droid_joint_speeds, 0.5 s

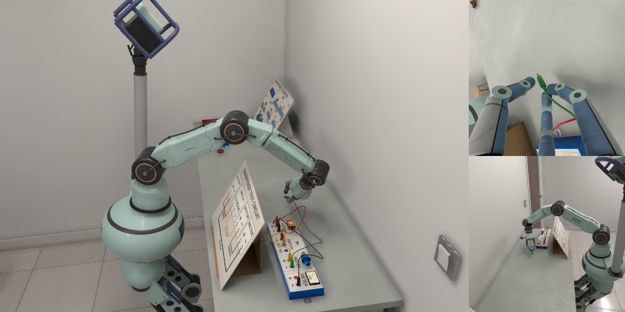R joints 15 51 69 31 82 38, 529 -17 67, -26 57 -78, 32 -71 -62, 16, tips 0 -31 150, 8 4 147, -7 4 147. Torso joints 279. Base. Camera 150 -1453 1054, 9 88 -47, 99 -13 -4

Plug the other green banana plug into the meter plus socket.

[0.00, 0.00, 0.00, 0.00, 0.00, 0.00, 0.95, 0.000, 0.015, -0.001, 0.000, 0.000, 0.000, 0.000, 0.000, 0.000, 0.000, 0.000, 0.000, 0.000]
